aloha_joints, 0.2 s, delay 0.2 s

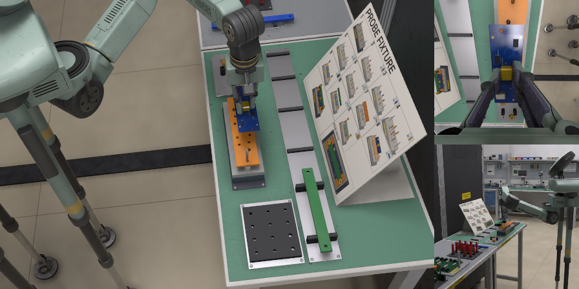R joints -29 111 72 110 64 99 26, 589 -218 955, 0 1 -100, -93 37 0, 19. Torso joints 572. Camera 201 -952 1918, 23 55 -81, 89 -45 -6
[-0.505, 1.942, 1.256, 1.913, 1.116, 1.726, 0.446, 0.16, 0.572]

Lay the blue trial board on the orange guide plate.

[-0.486, 1.899, 1.322, 2.001, 1.166, 1.648, 0.375, 0.00, 0.572]
